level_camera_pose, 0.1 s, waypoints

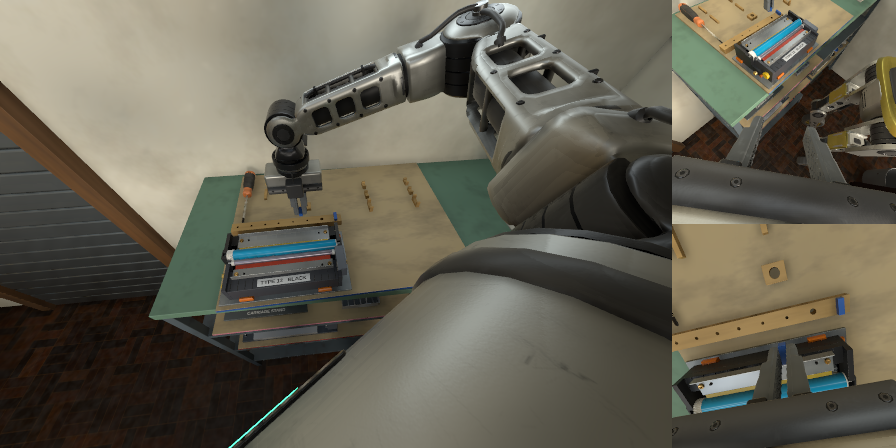R -86 397 367, 0 100 0, 99 0 13, 8. L -371 264 17, 55 71 43, 61 0 -79, 48. Base. Head -38 51. Camera 499, 0 78 63, 100 0 0
R478599342500600500599500513008 L407566254555571543561500421048 B500500500 E500500

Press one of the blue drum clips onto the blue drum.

R461597329500600500599500513000 E503499
